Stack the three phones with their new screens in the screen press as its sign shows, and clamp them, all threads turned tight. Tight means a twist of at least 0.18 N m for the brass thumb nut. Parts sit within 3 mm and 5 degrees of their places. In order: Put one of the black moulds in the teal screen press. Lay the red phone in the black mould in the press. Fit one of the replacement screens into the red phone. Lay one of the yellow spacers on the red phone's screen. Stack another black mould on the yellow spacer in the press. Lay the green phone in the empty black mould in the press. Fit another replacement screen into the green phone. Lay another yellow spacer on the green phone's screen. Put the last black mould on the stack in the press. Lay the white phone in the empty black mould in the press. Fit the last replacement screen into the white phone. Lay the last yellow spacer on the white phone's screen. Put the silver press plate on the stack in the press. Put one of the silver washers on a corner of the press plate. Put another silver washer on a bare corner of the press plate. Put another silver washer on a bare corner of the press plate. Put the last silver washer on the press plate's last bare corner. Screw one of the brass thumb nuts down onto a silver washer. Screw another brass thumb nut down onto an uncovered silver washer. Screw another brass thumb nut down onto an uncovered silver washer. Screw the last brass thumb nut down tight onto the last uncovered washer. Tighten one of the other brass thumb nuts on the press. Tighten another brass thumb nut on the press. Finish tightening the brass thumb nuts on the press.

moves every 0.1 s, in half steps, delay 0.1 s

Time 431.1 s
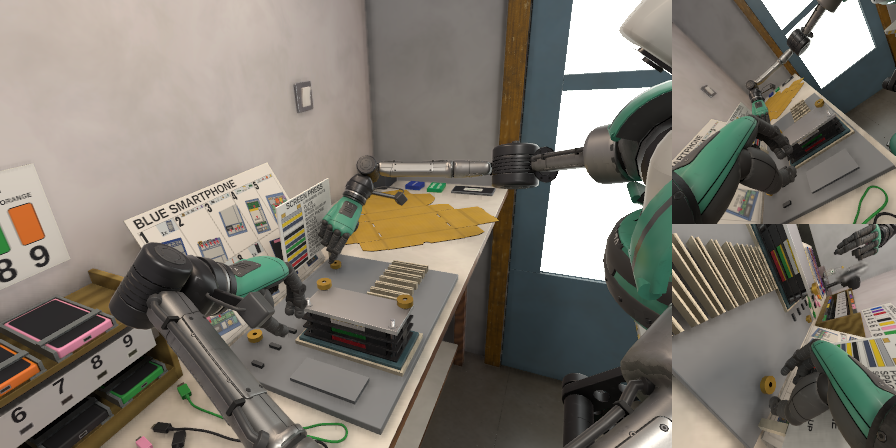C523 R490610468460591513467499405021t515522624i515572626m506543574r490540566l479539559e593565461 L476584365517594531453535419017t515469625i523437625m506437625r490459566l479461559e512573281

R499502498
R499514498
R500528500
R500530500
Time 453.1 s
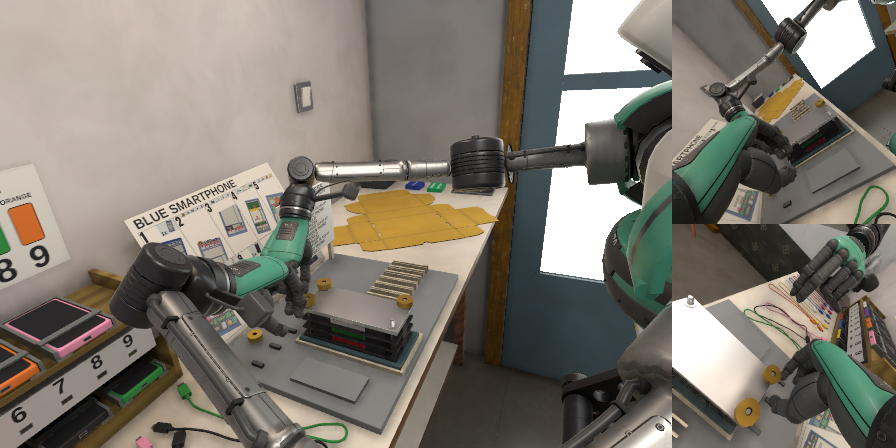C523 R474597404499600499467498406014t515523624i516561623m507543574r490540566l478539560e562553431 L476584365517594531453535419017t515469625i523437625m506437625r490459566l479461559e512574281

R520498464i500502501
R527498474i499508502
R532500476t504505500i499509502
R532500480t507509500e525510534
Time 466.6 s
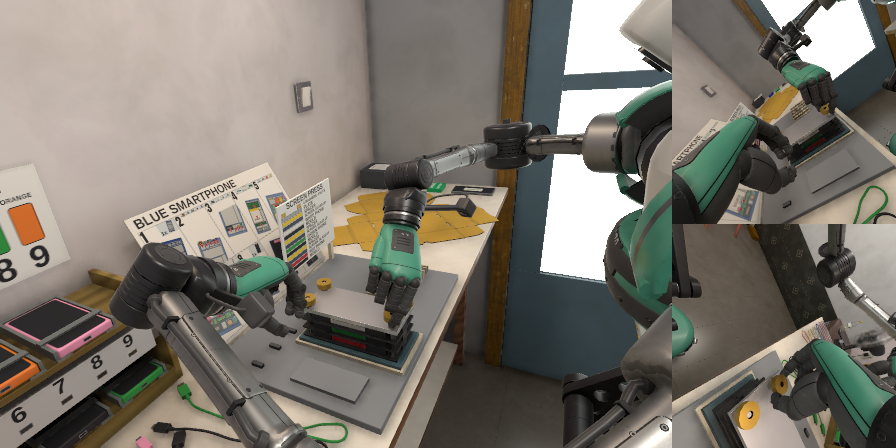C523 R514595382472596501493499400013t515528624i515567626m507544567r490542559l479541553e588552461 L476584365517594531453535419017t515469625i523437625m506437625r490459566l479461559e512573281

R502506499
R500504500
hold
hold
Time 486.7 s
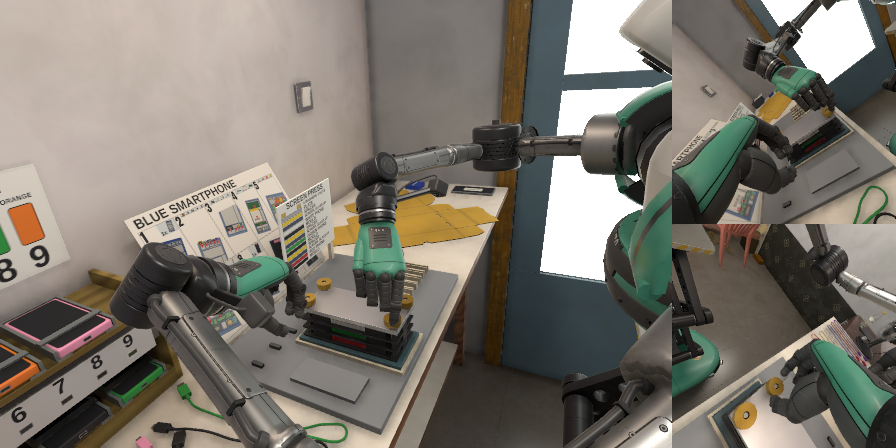C523 R514593382499600499495499400018t515523624i515570625m506544574r490540566l478540559e580551455 L476584365517594531453535419017t515469625i523437625m506437625r490459566l479461559e512574281

R500474500500480500500
R500486500500486500500
R500494500500492500500
hold
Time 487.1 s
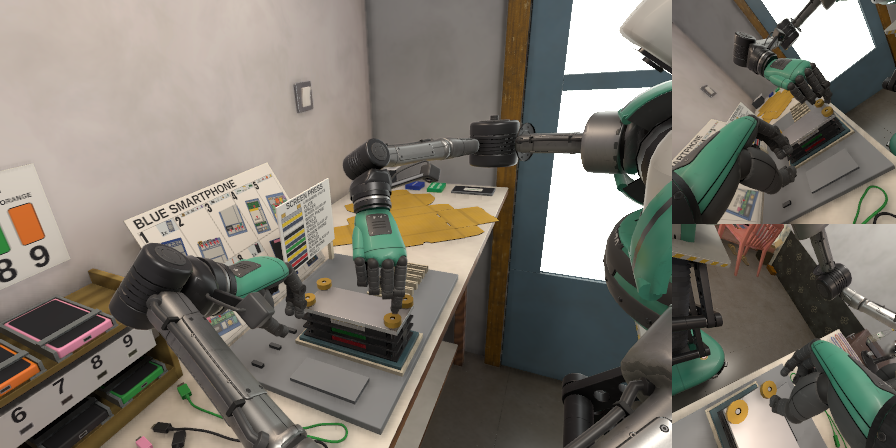C523 R514588382499600498507498400018t515523624i515570625m506544574r490540566l478540559e577549453 L476584365517594531453535419017t515469625i523437625m506437625r490459566l479461559e512574281

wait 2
Rt500499500i500502501m500500501
Rt500492501i501511502m499501511
Rt500479502i503521502m498513534
Rt500470499i506528499m499543547
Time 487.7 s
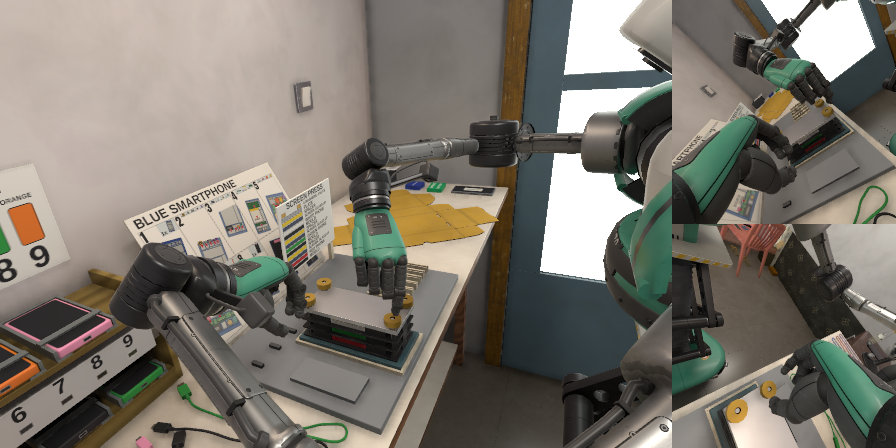C523 R514588382499600498508499400026t515519625i516577627m506543581r490540566l478540559e577549453 L476584365517594531453535419017t515469625i523437625m506437625r490459566l479461559e512574281

Rt500472497i506521498m499557538
Ri506515497m502544517
Rm502525502
Rm501511499
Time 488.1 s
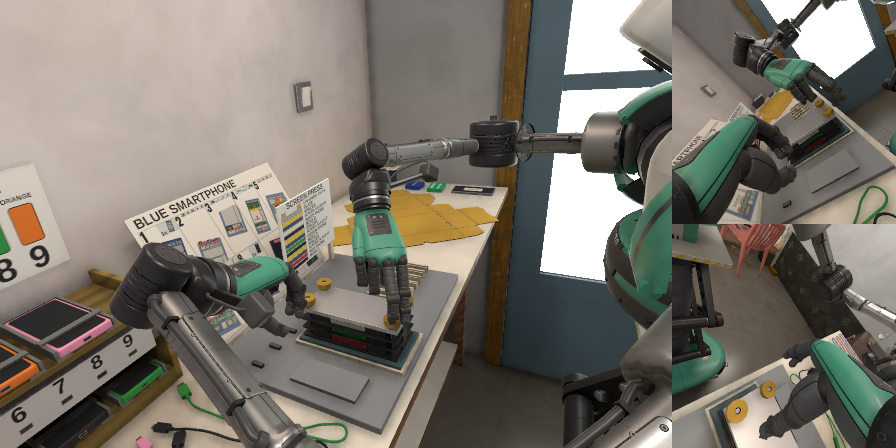C523 R514588382499600498508499400096t515489623i523604625m505598626r490540566l478540559e577549453 L476584365517594531453535419017t515469625i523437625m506437625r490459566l479461559e512574281

hold
Rm500503500
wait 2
R500502500500494500500t500508502i500494501m500498500
R500506500500486500500t500513502i500489501m500492500
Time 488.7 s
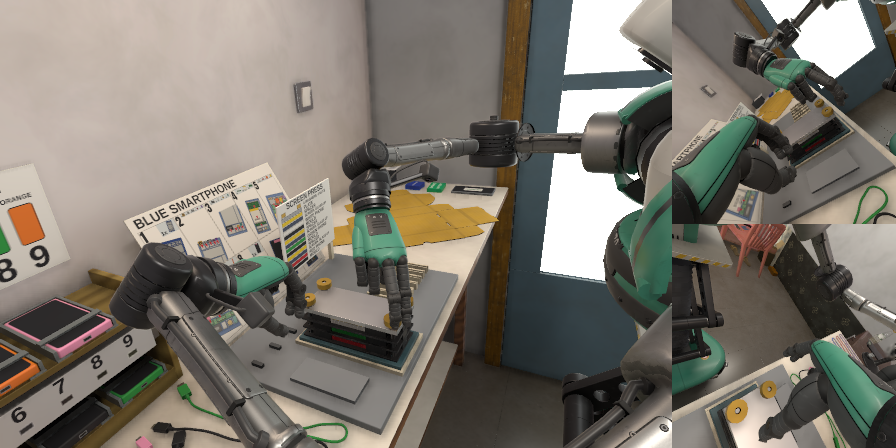C523 R514588382499600498508499400096t515487623i524606624m506606625r490540566l478540559e577549453 L476584365517594531453535419017t515469625i523437625m506437625r490459566l479461559e512574281

R501510497500478500500t500516501i500485501m500488500
R501512497500472500500t500512500i500488500m500488500
R500510500500476500500t500510500i500488500m500488500
R500508500500484500500t500511500i500489500m500488500
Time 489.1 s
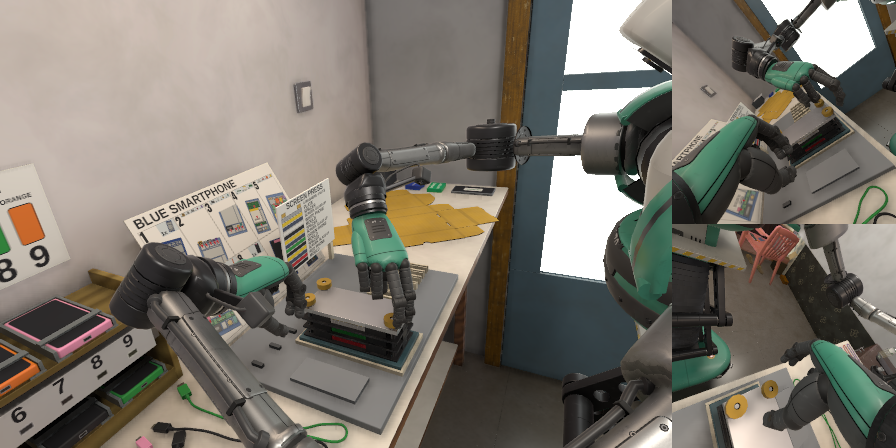C523 R514590382499600498522499402074t515504624i524590626m506595625r490540566l478540559e575550450 L476584365517594531453535419017t515469625i523437625m506437625r490459566l479461559e512574281

R500504500500492500500t500514500i500488500m500488500
Rt500512500i500488500m500488500
Rt500508500i500495500m500488500
Rt500502500i500496500m500495500
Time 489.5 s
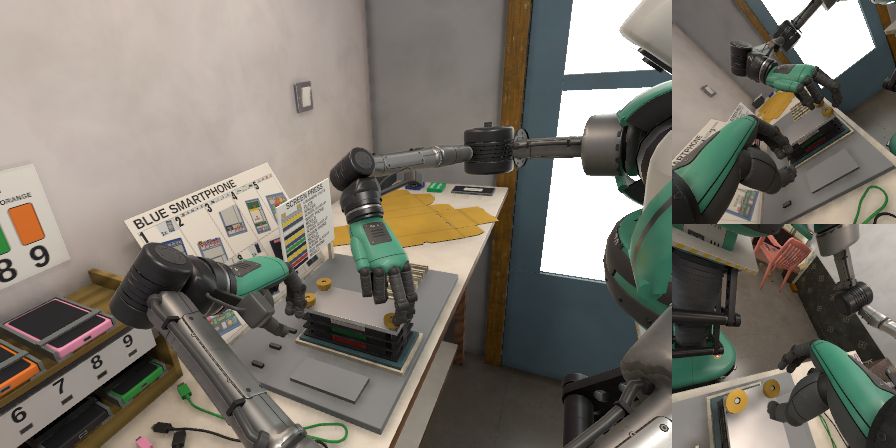C523 R514591382499600498529498404046t515518625i524576626m506580625r490540566l478540559e573551448 L476584365517594531453535419017t515469625i523437625m506437625r490459566l479461559e512574281

Rt500502500m500495500
R500500500t501503499i500496499m500499499r500500499
R501512502t500501500i500499500m500499500r500499500
R501524502m500499500r500499500
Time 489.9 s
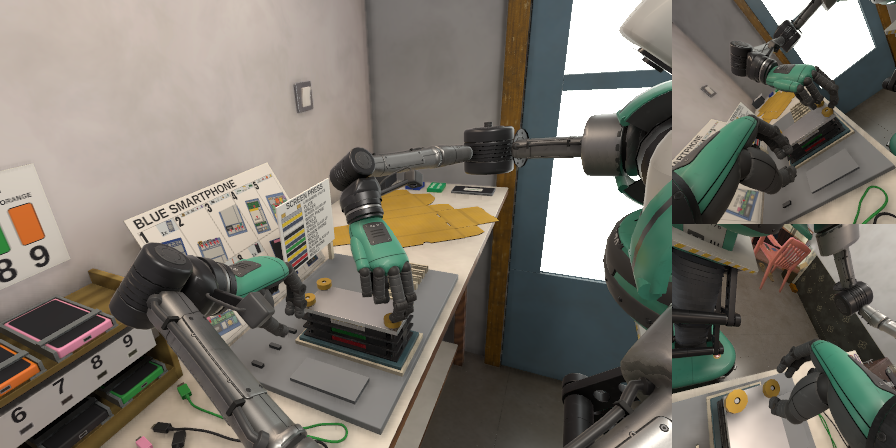C523 R514591382499600498529498404034t515522624i524571625m506573625r490540566l478540559e573551448 L476584365517594531453535419017t515469625i523437625m506437625r490459566l479461559e512574281

R502532499r500500501
R502530499502500499500e499506498
R500518500r500501500
hold
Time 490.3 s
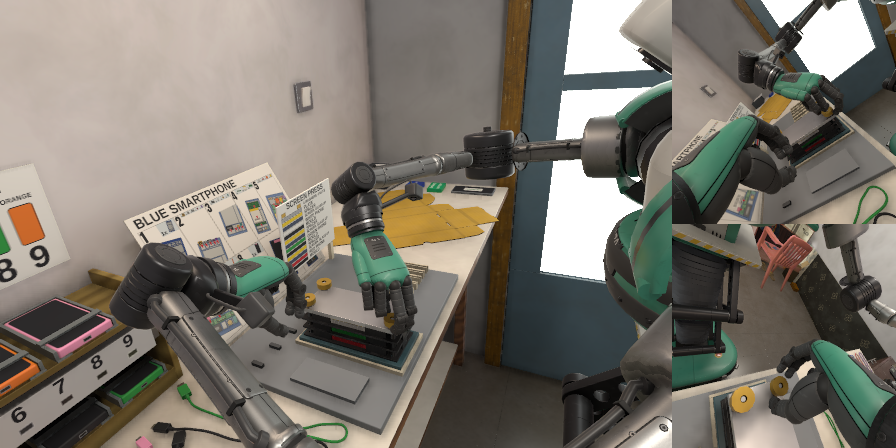C523 R514597382500600499529499404035t515521625i524572625m506572625r490540567l478540559e573553448 L476584365517594531453535419017t515469625i523437625m506437625r490459566l479461559e512574281

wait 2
R502500499t500506500i500495500m500495500
hold
Ri500494500m500495500
Rt500505500i500494500m500495500
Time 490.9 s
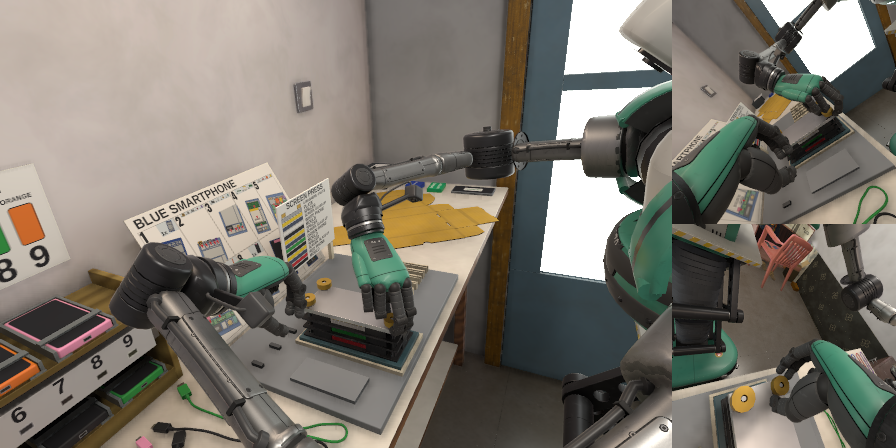C523 R514597382500600499529499404028t515525625i524568626m506568625r490541566l478540559e573553448 L476584365517594531453535419017t515469625i523437625m506437625r490459566l479461559e512574281

Rt500500499i500494500m500495500
Ri500497500m500495500
R502500499500504500500t501508498i499496499m500498499
R501500502500510500500t502521495i498492497m500494497r500500497l501500498
